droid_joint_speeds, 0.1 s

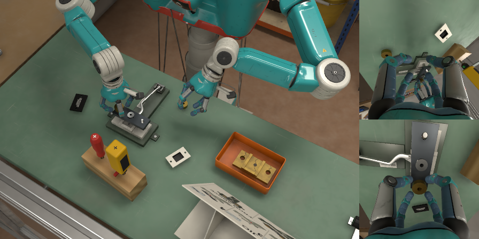R joints 74 19 -57 71 70 -98 104, 510 -47 81, 1 0 -100, 73 -68 1, 39, tips 0 -26 123, 26 0 123, 0 26 123, -26 0 123. L joints 51 57 -51 132 -125 77 137, 423 157 112, 43 -31 -85, 54 84 -2, 43, tips 0 28 123, 28 0 123, 0 -28 123, -28 0 123. Torso joints 471. Base. Camera 1050 482 1130, -47 -27 -84, -48 88 -2

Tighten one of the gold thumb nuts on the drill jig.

[0.10, 0.01, -0.16, -0.11, 0.18, 0.08, -2.26, 0.69, 0.000, 0.000, 0.000, 0.000, 0.000, 0.000, 0.000, 0.000, 0.000, 0.000, 0.000, 0.000, 0.38, -0.57, -0.28, -0.15, 0.38, 0.70, 0.24, 0.66, 0.000, 0.000, 0.000, 0.000, 0.000, 0.000, 0.000, 0.000, 0.000, 0.000, 0.000, 0.000, 0.000, 0.000, 0.000, 0.00]
